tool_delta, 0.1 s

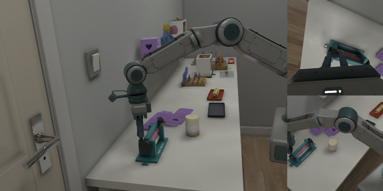R -48 435 955, 0 100 1, -14 -1 99, 24. Base. Camera 543, -3 30 96, 100 8 0

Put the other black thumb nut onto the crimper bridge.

R501500501501501556477 B500500500
